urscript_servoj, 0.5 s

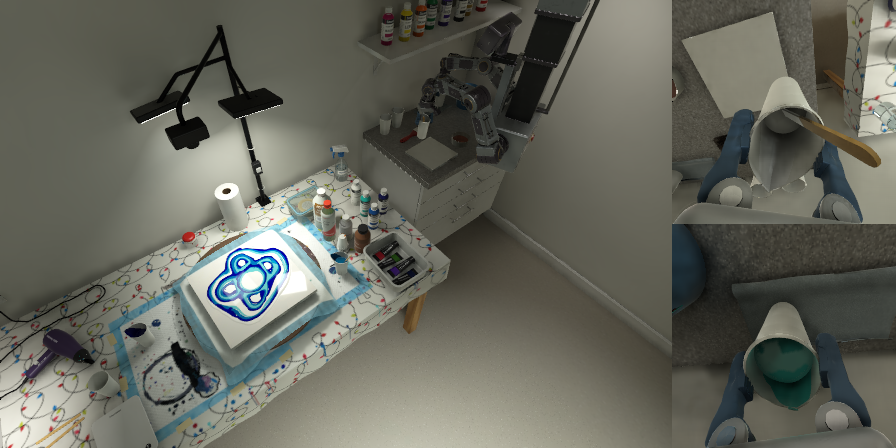R joints 122 19 3 53 32 -64 -32, 503 -391 214, 0 0 -100, 21 98 0, 56. L joints 160 6 31 93 41 -67 -57, 389 143 362, 0 0 -100, 73 69 0, 53. Torso joints 537. Base. Camera -152 1666 1452, 38 -52 -76, -83 -55 -3
servoj([2.1263, 0.3390, 0.0599, 0.9317, 0.5530, -1.1188, -0.5563]) # right
rq_move(58) # right
servoj([2.7847, 0.1024, 0.5450, 1.6267, 0.7190, -1.1611, -0.9965]) # left
rq_move(67) # left
set_torso([0.537])
set_base([0.000, 0.000, 0.0000])

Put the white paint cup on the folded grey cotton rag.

servoj([2.0967, 0.3496, 0.0772, 0.9355, 0.5409, -1.0836, -0.5459]) # right
rq_move(1) # right
servoj([2.7849, 0.1019, 0.5442, 1.6256, 0.7190, -1.1621, -0.9974]) # left
rq_move(80) # left
set_base([0.000, 0.000, 0.0001])
